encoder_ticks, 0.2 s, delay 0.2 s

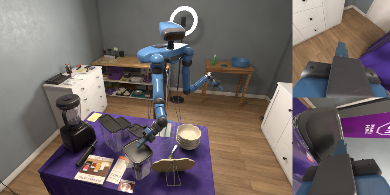R joints 37 57 48 -54 -64 -32, 599 -803 226, 2 -92 -40, 1 -40 92, 0. L joints 60 0 132 54 -94 -43, 424 445 154, 87 -11 -48, -13 -99 0, 0. Torso joints 533. Base. Camera 1244 -1191 1017, -70 50 -50, 59 80 -2
2464,2696,2593,1435,1322,1686,0,2726,2046,3555,2664,981,1557,0,533,0,0,2048

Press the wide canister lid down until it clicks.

2471,2713,2502,1428,1361,1737,0,2720,2045,3558,2658,982,1561,0,533,0,0,2048
